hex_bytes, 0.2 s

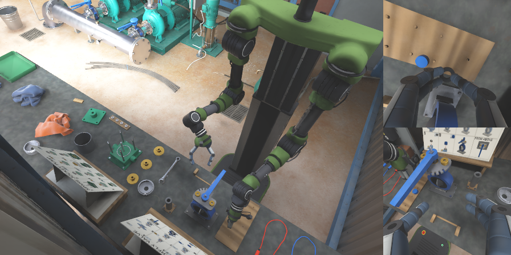R 89 1152 668, -6 72 -69, -99 3 12, 69, tips 0 -44 145, 12 43 146, -12 43 147. L 252 1320 419, 0 100 0, -37 0 -93, 13, tips 0 15 145, 12 -15 147, -12 -15 146. Base. Camera 2207, 3 79 62, 100 -3 0

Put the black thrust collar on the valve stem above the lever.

79A82F7DE88494E7637288008008008008008008008008007BB81A59D8067FB732FFF8007EA7F8800800800800800800800800800
